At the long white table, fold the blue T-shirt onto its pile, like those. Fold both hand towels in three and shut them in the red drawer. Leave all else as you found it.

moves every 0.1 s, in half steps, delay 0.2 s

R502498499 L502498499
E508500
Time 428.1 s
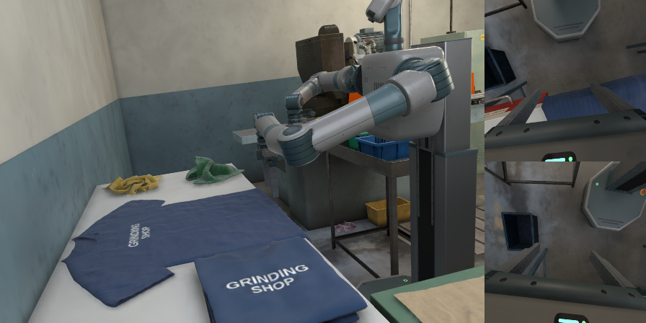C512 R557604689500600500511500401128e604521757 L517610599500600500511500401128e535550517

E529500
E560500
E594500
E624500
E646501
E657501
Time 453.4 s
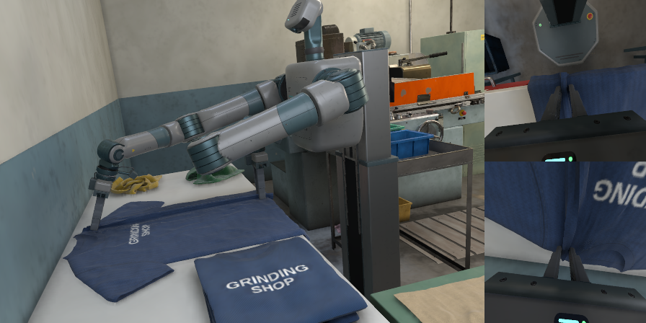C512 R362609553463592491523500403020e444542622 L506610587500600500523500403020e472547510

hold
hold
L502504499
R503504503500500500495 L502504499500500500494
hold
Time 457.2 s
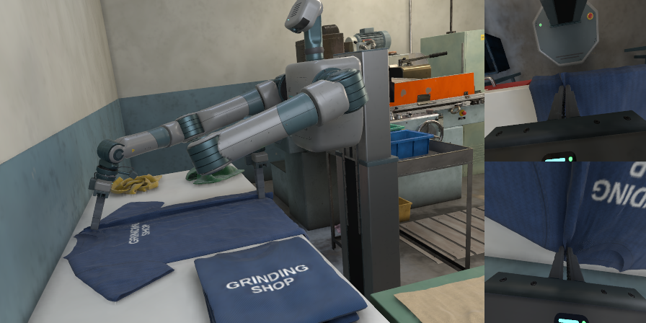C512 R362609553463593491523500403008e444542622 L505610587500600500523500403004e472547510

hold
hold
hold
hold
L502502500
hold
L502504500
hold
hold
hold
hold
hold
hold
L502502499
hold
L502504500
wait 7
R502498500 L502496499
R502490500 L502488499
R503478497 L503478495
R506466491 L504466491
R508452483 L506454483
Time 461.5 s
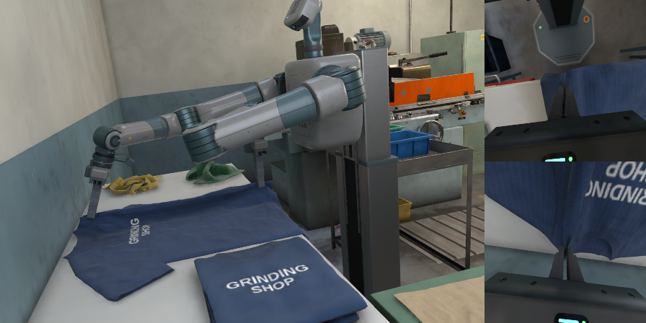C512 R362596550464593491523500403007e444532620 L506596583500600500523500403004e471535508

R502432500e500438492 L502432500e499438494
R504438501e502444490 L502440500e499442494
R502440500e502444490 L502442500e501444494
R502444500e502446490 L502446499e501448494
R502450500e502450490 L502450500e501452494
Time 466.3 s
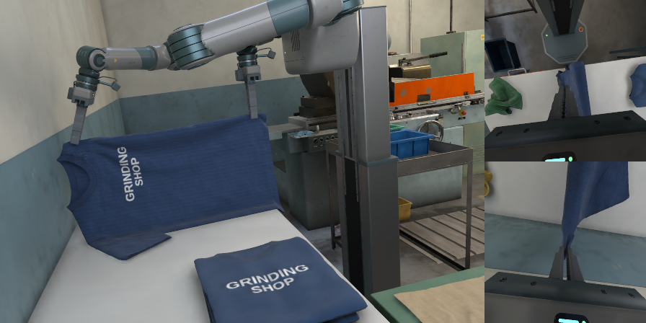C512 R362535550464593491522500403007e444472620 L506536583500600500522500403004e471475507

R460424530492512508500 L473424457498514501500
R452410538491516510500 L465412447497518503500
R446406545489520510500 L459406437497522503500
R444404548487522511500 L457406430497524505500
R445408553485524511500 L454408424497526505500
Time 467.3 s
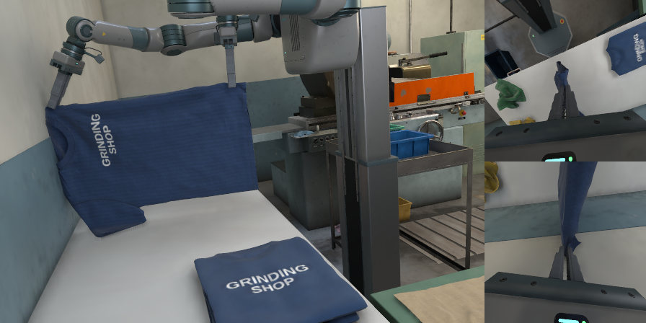C512 R343505566450586489499487401007e440458630 L490505559495600499496499400004e477449480

R454424563480526514500 L439436408494530507500e568472409
R448420572480528516500 L433442408494530507500e571470414
R442418583478532515500 L429448409494532509500e576462421
R437420592477534517500 L422454412491532510500e572468429
R433422601477538519500 L419460415491532510500
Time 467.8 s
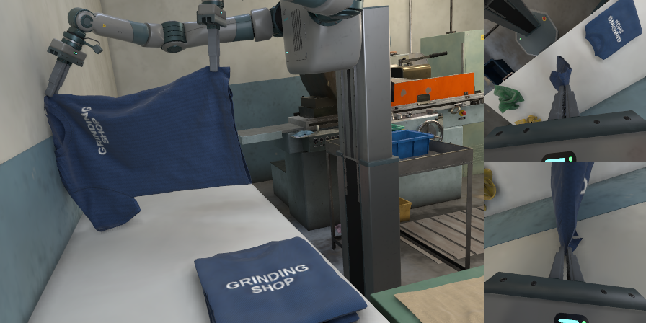C512 R341495572448584485485474405007e439455638 L478491537489599498474495404004e495437457

R496504509500500500500 L506506528500494498500 B500500500
hold
L541524569
R500524492
hold
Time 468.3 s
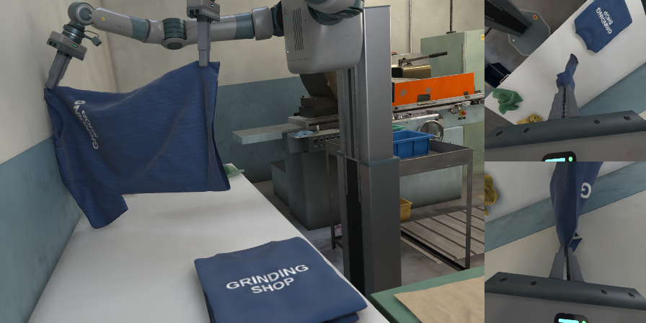C512 R340492577450585483483471406007e439453640 L474489537488599497471493405004e496434456

hold
R499510494502502500495
hold
R499506498500500500500
hold
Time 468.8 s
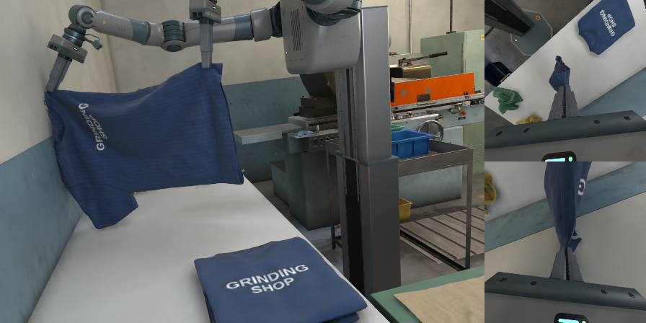C512 R340493576448584485482472406005e439454640 L475490535489599498472495404004e497435455

hold
hold
R509496506500504502500 L510494492500504500500
R520488519498508501500 L521488482500508500500
R534474541495516503500 L534480469498514500500
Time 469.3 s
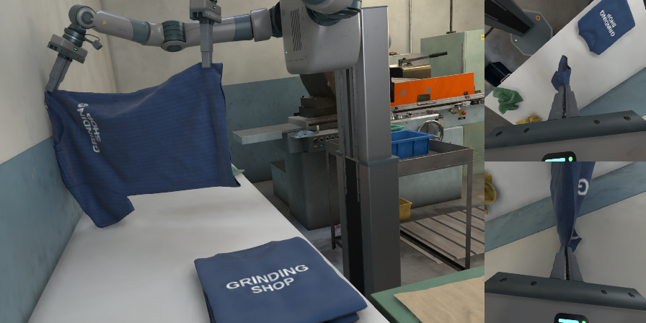C512 R340493576448584485482471406005e439455640 L476490536489599498471494404004e497434455

R548458559491520504500 L543472457498518501500
R550450574488526505500 L532466444495524503500
R548452577485528505500 L510464432495528505500
R534458574483528504500 L477466425492530508500
R517466566481528504500 L449470418491530510500
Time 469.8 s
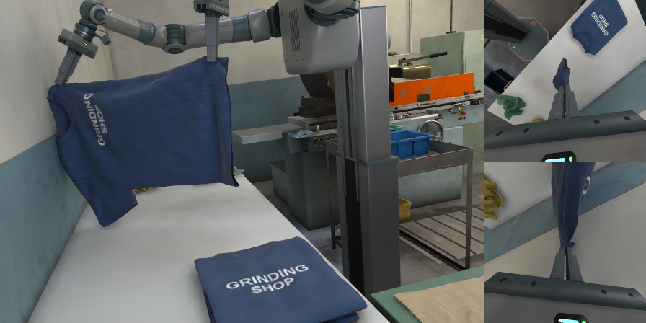C512 R347487586443581488470465411005e440456657 L481485526487599498459492409004e507433446

R505472559481526504500 L429474419490528514500
R498476553481524502500 L419476423490528514500
R495476548483522502500 L416478429488526516500
R496478544483520502500 L413478432488526516500
R495482540483520502500 L410482436488526516500
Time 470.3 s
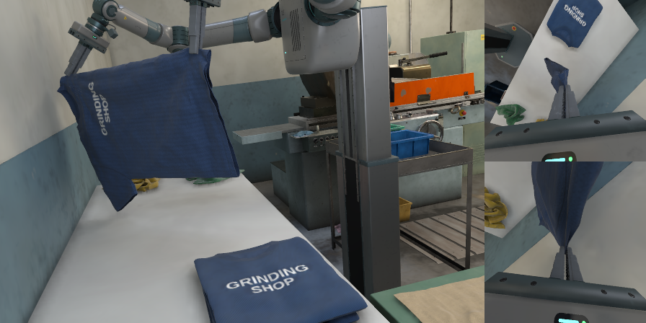C512 R348481598439578488456453424005e442456669 L467480510479598496442484420004e516436439

R495486538483520502500 L406486437488524516500
R496490534484522500500 L404492438488524516500
R499494531484520498500e503516507 L401494440486524517500
R501498529484520496500e503512507 L400496444486524517500
R502498527484520496500e503514505 L400496446486524517500
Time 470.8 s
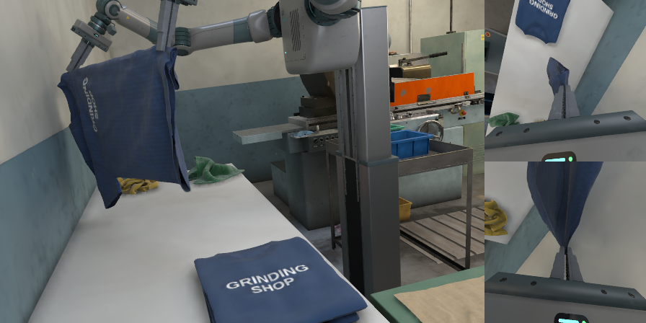C512 R347479606437576488446445437005e443458674 L448477497468595493431472433004e518439437

R500498525484520496500 L399498449486522515500
R499496522484520496500 L398498451486522515500
R500498518484518496500 L398498455486520515500
R498498516484518496500 L396498455486520517500
R499498514484518496500 L395496457484520517500e471504520
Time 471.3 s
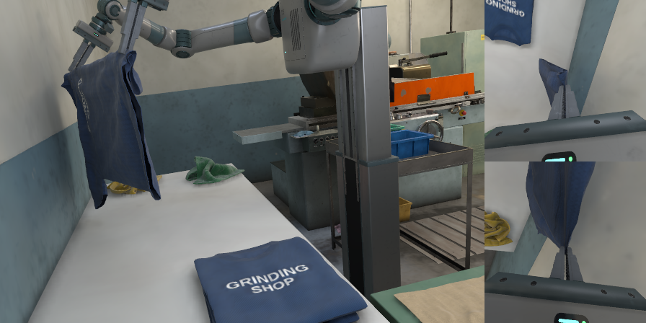C512 R347479610437577488437441450005e444460675 L429477487459591491425461447004e517441438

R499496512486518497500 L393496458484520517500
R500498510486518497500 L392496462484520515500
R500498508486516499500 L393498465484518515500
R501500506486516499500 L393500466484518515500
R501500506486516497500 L392500468484518515500
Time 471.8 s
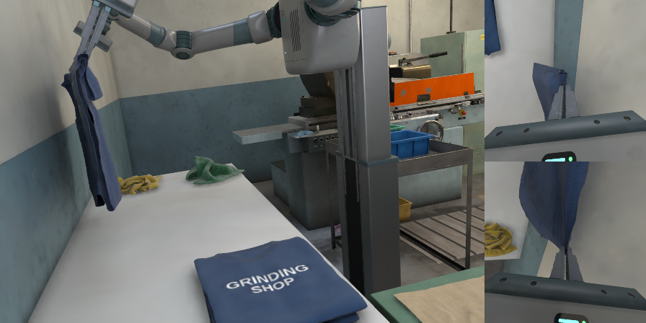C512 R346479612437577488430438466005e444461676 L405477477449585488423448464004e510443442

R499502504486516497500 L396500471485518513500
R500502502488516497500 L403502475485516513500
R500504500490514498500 L418502481487512511500e461504536
R502500500492510498500 L437502487489508510500
R502500500494506499500 L463498491
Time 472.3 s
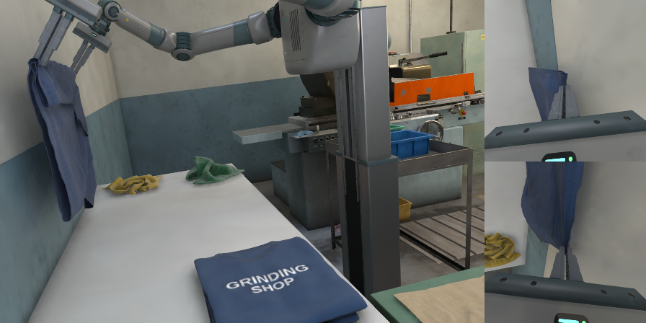C512 R345480613437577488426436478005e444462676 L386478471441580487423440478004e503445448

L484496498
L498496501498502501500
R504496501
hold
hold
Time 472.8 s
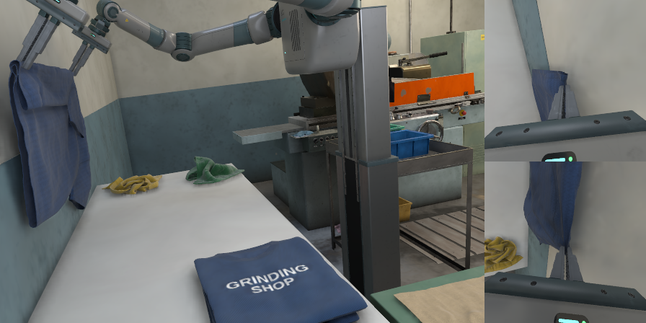C512 R345480613438577488425436483005e444463675 L379479469438578485425437482004e500445451

hold
hold
hold
hold
hold
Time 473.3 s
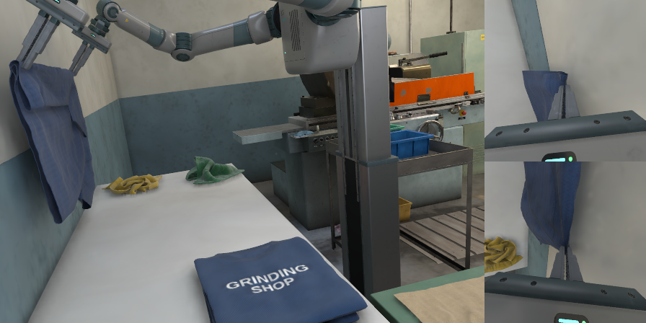C512 R345480613438577488425436483005e444463675 L379479469439578486424437483004e500445451

hold
hold
hold
hold
hold
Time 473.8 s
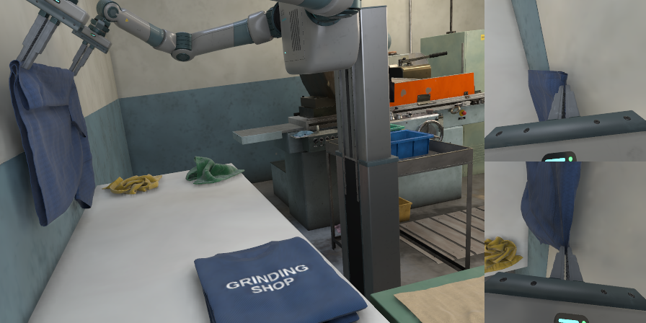C512 R345480613438577488425436483005e444463675 L379479470438578486424437483004e500445451

hold
hold
hold
hold
hold
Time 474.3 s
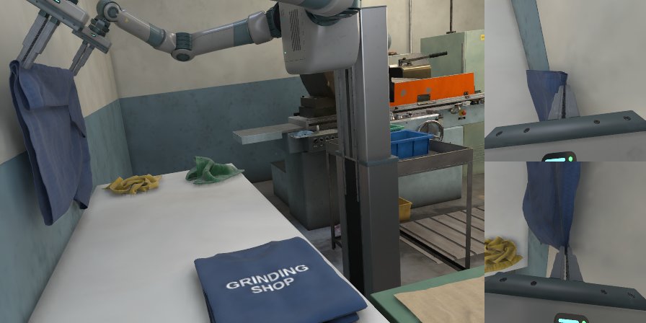C512 R345480613438577488425436483005e444463675 L379479470439578486424437483004e500445451

hold
hold
hold
hold
L504498501500500502500
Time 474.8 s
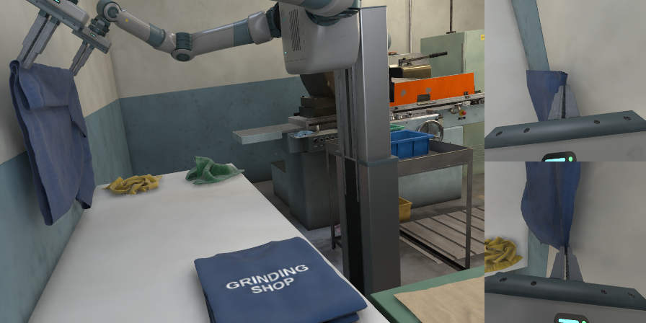C512 R345480613438577488425436483005e444463675 L379479470439578486424437483004e500445451

hold
hold
hold
hold
hold
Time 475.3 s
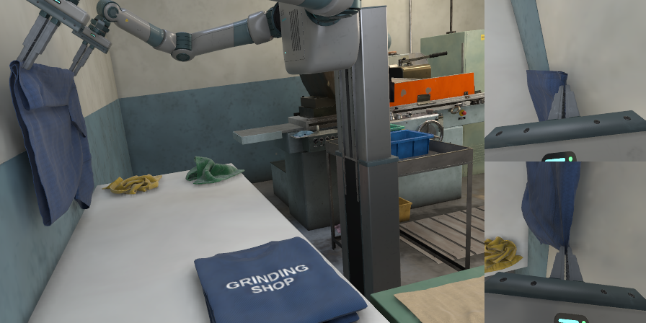C512 R345480613438577488425436483005e444463675 L379479470438577486425436483004e500445451

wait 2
R504506511 L500508510
R501516523498500500500 L497520522500500500500
R499534539499500498500 L493540537500500498500
R497546549499498498500 L493552548
R503564550499498496500 L496568550500500498500
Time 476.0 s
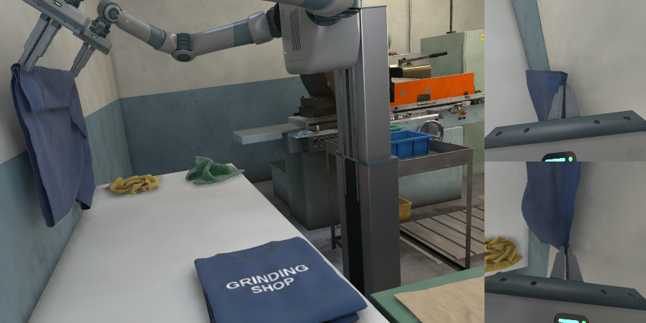C512 R345482615438577487425437483005e444463676 L379481471438577486425437482004e499445451

R510574545499498496500 L506580545501500496500
R530578530499500494500 L526582529501500494500
R550576516502500492500 L548580513502500492500
R571568504502500492500 L569570502501500494500
R582560501502500492500 L582564499502502492500e539528464
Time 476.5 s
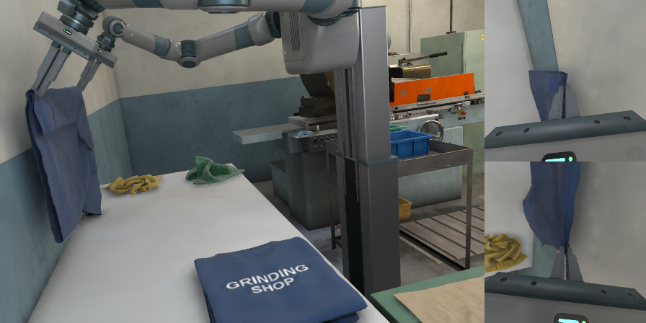C512 R347498624441580486422439482005e449471685 L380497480441579486423439482004e497454453

R588556500500500492500 L588556500502502492500e544520461
R590554503500500492500 L590554503502500492500
R587556504500500492500 L587554504502500492500
R583556503502500492500 L585558504502500492500
R584560501502500490500 L584560501502500490500
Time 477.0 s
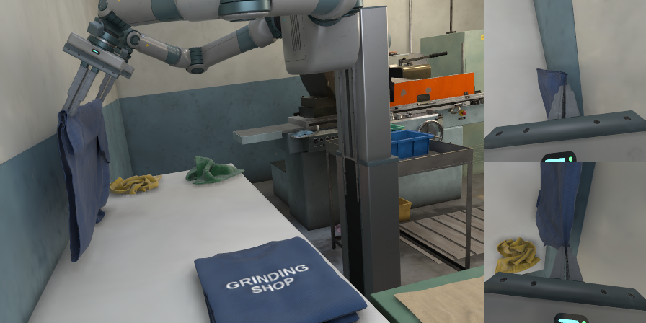C512 R362509624444582487420443482005e454478693 L395509480444582487420442482004e505458446

R582562499502500490500 L582562501502500490500
R582564499502500490500 L582562499502500490500
R582564501502500490500 L582564499502500490500
R582564503502500490500 L582564501502500490500
R581564505502500490500 L582564503502500490500
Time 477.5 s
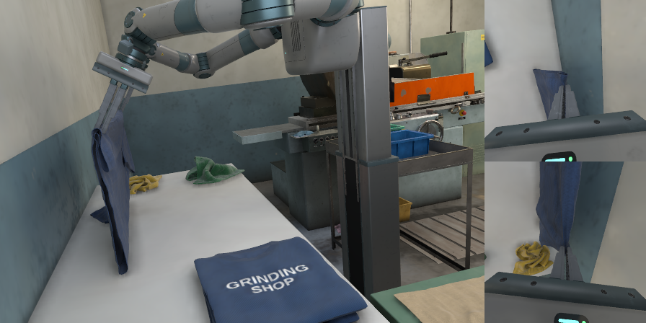C512 R381523624450586488417448481005e461485701 L413523480449586488417448481004e517464438

R581566507500500490500 L581566507502500492500
R581566507500500490500 L580566509502500492500e537522484
R579564513502500492500 L579566513502500492500e532520487
R579564515502500492500 L577564514502500492500
R578566518502500492500 L578566516502500492500
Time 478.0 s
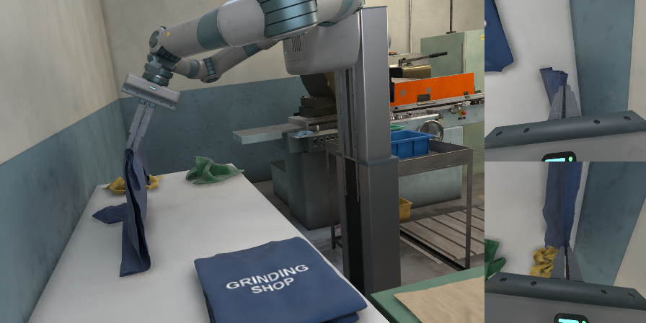C512 R397537625455589489414454480005e467490706 L429537481454588489414453480004e525469434

R572562517502500492500 L572562515502500492500
R553544512 L553544512
R529524507 L529522507
hold
hold
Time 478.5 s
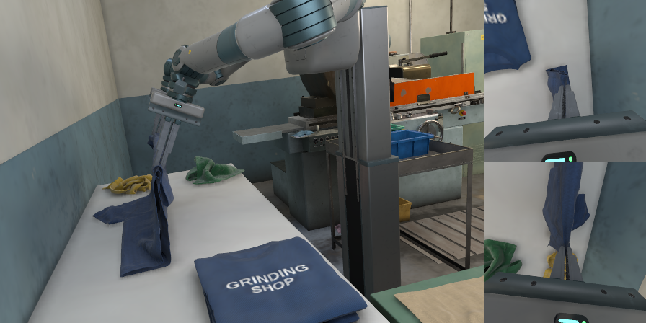C512 R409548628458590490412457479005e473494711 L442548484458590490412457479004e531474432

hold
hold
R525518506500502498500 L528520504500500498500
R551540512501502496500 L551540510501500496500
R570560517501500494500 L571560515501500494500
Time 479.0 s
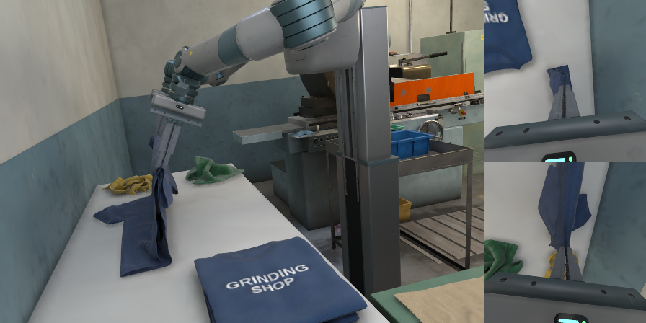C512 R410549628459591491412458479005e473494711 L442549484459591491412458479004e531474432

R578564518501500494500 L576564518501500494500
R577564520501500494500 L578566518501500494500
R575566520501500494500 L576566518501500494500
R576566518499500494500 L576566518501500494500
R574566517501500494500 L576566518501500494500
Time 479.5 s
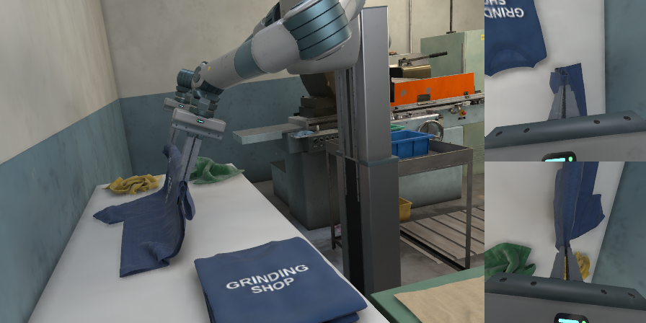C512 R424562632462592492410461479005e481498716 L457562487462592491410461479004e537480431

R575566520501500494500 L576566518
R575566520 L576566518501500494500e522528503
R577566520501500494500 L575566520e522528503
R575564520 L575564520501500494500
R575564520501500494500 L577566520
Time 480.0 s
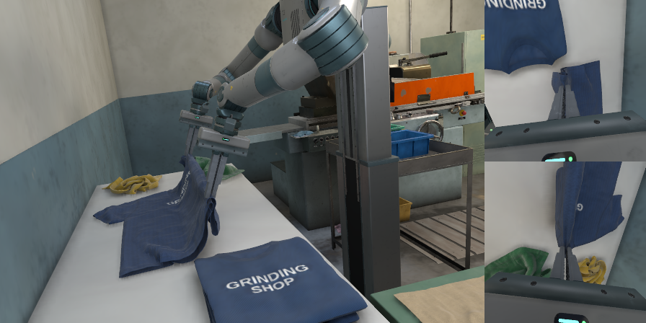C512 R439576635465594492409465479005e489502721 L472576491465593492409464478004e543487431

R577564522 L576564518501502494500
R575564520501500494500 L578564518
R577566520501500494500 L576564518501500494500
R575566520501500494500 L575564520
R577564520501500494500 L575564520501500494500
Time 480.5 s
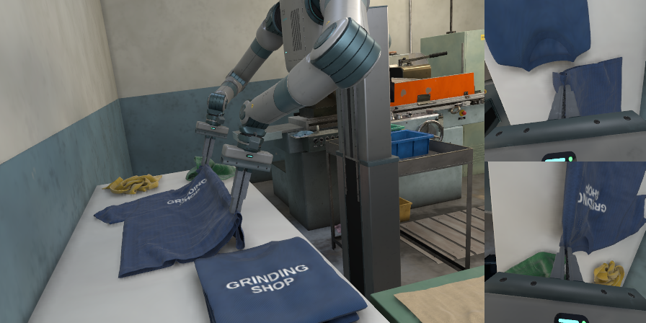C512 R454589639469595493408468478005e497506724 L487590495468595493408468479004e549493432

R579562521501500494500 L577562520501500494500
R582558519501500494500 L581558521501500494500e522530509
R582550519501500494500 L582550519501500494500
R576540516499500494500e545516511 L578540518
R560526508e570536506 L560526514501500496500
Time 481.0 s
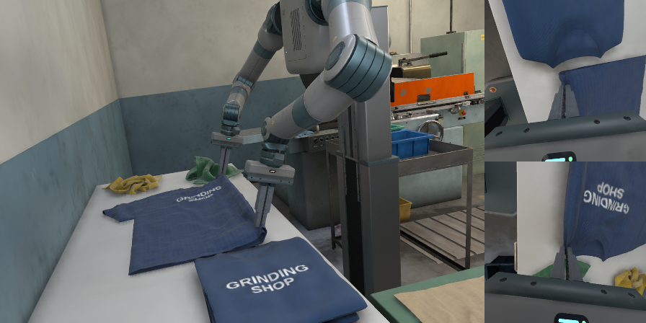C512 R468601643472596494407471478005e504509725 L501601499472596494407471478004e553499434

R542514506e602554502 L543514510
R526506502e628570489 L527508506
R519504507e643576478 L521506505500500498500
R518504512502502500500e634568472 L518504504
R513504513e594546477 L512502503
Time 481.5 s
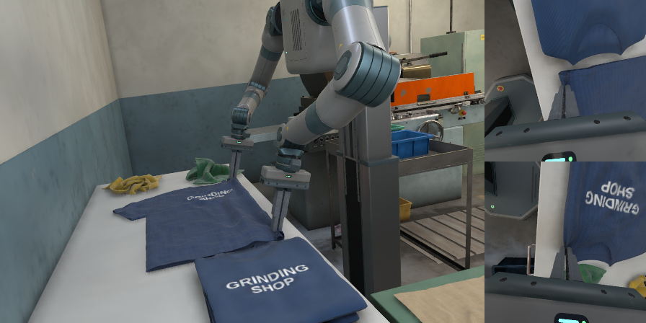C512 R479606644475597493406474478005e525519726 L512606501474596494406473478004e558503435

Re548522487
hold
hold
hold
hold
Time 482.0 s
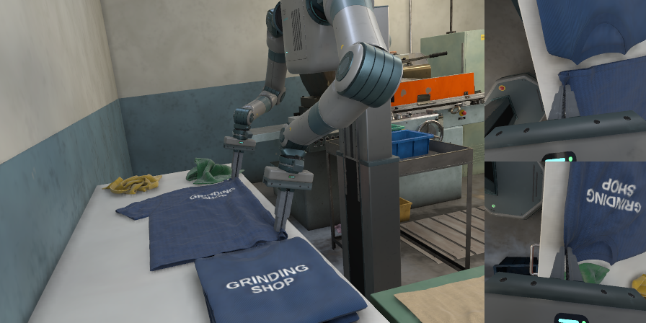C512 R480606646475597494406474479005e537525723 L513607502474596495406474478004e558503435

hold
R504496501500500500511 L502496500500500500512
R504494501500500500527 L502494500500500500528
R506490501 L504490501
R508486502 L508486502
R514478503e518500502 L516478504
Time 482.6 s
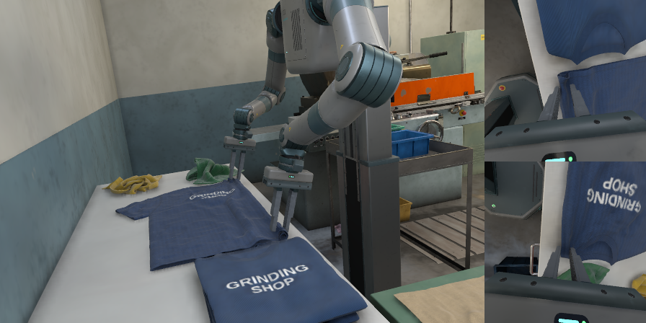C512 R481606646475597494406474479032e537525723 L513606502474596495406474478032e558503435

R519466505e523498506 L519466505
R521452505e519492508 L521450505
R519440505 L519440505
R512452503 L514452503
hold
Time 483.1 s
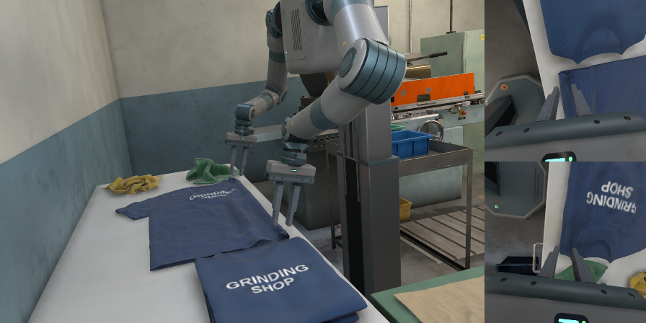C512 R483600647475597494406474479032e540523725 L516600502474596495406474478032e560500433

hold
hold
R501498502 L502498500
L502498500
R496496499500500500503 L494494499500500500504
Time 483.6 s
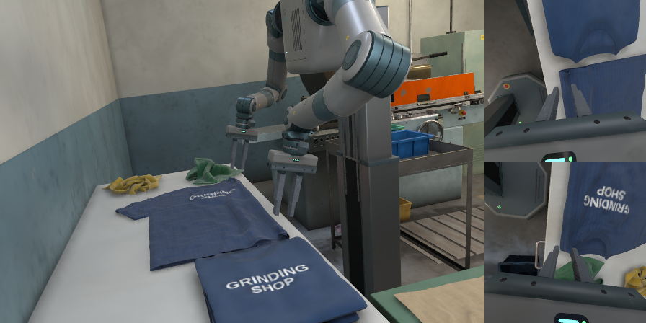C512 R484595647475597494406474479032e540522726 L517596502474597495406474478032e561499432

R483490494500500498500 L481490495500500498500
R464484487501500494504 L461484491501500494505
R443478482502500492500 L444478485500500492500
R427478477502498490504 L428476481500500490503
R418478474502498490500 L417478476501502488500
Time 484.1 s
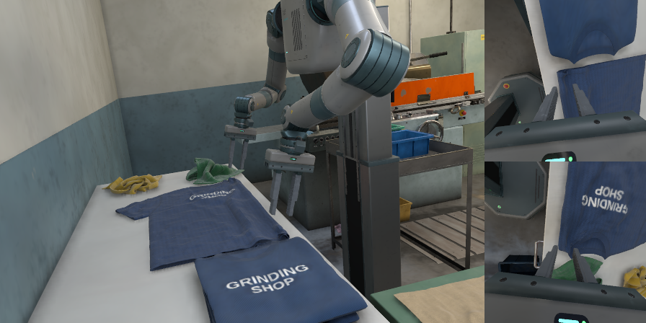C512 R482594646476597494406475479039e537523725 L515594502475597495406475478039e560498432

R414484473503500488504 L412482473503502488504e442470501
R410490471503500488500 L410490471503500488500e442472503
R408498470503500488503 L409496468502500490504e441478507
R408502470502500490500 L409504468502500490500
R406508472502500490504 L407508466502500490503
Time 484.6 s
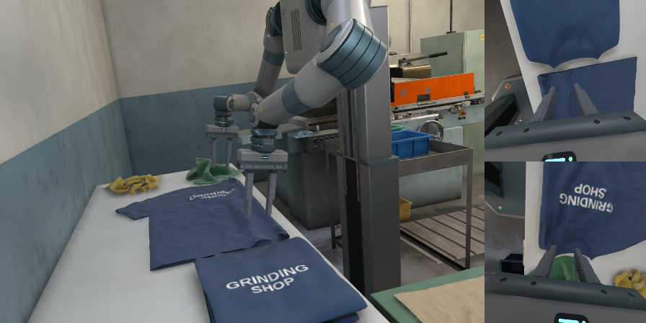C512 R465591641483599496404483478047e521529716 L498591497483599496404483478046e549492432

R406510470502500490500e424518431 L407510466503500488500
R406512470502500490504e425514427 L409512466503500488504
R408514472502500490500e427510427 L409514466502500490500
R410518473502500490500e426504429 L411518469502500492503
R411522475502500492500e428502430 L413522469502500492500
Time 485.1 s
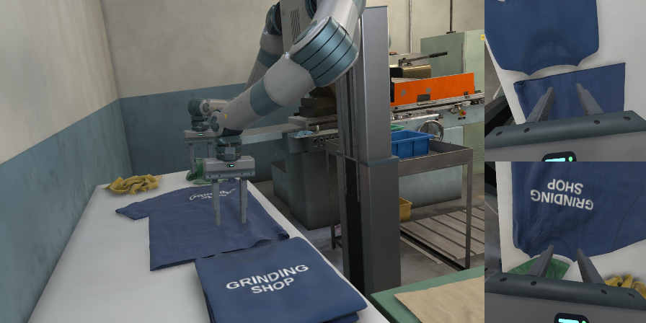C512 R444593634492600498403492477058e502533699 L477593489493600498403492478057e535490436

R415528476502500492500e434500431 L416526474502500492500
R421534479501500494500e442498433 L422532475501500494500
R432536482501500496503 L433536480501500496500
R448532486500500498500 L446534485
R465524492 L465524490499500498500
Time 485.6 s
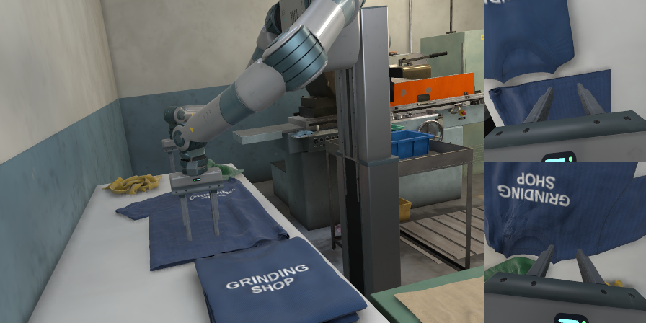C512 R427598629499600500403499477058e491533688 L461598484498600500402498478060e525492441

R481512495500500500500 L482512496
hold
hold
hold
hold
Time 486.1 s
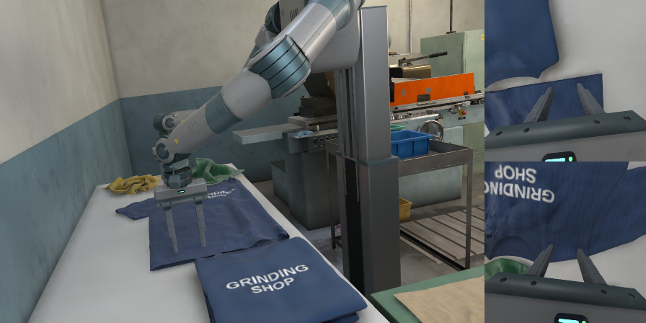C512 R420603627500600500403500477061e486533681 L453603481500600500402500478060e519495446

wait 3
R501498502
hold
hold
R500504502 L501504504
R498516501 L497514505
R494526501 L494526507
R492532500 L490532506
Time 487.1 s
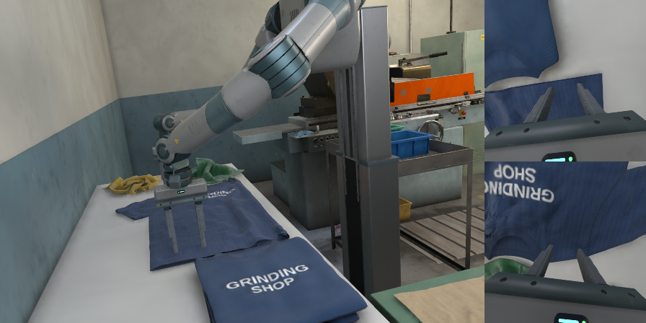C512 R419604627500600500403500477061e486533681 L453604482500600500402500478060e519495447

R494528501 L492528506
R498520501 L495520505
R500512502 L500510502
R501508502 L502506500
R502506500 L502506500
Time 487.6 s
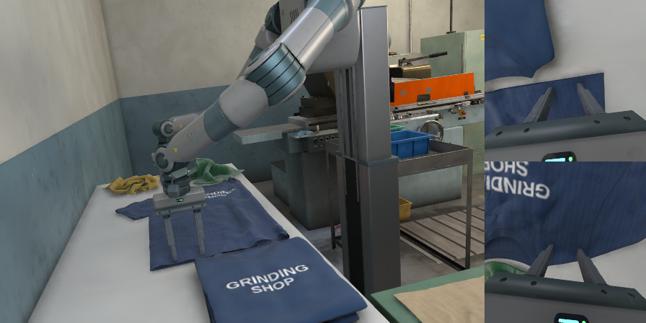C512 R418609627500600500403500477061e485533679 L451609483500600500402500478060e517498450

R502506500500500500497 L502506500
R502506500500500500509 L502506500
L501506502
hold
hold
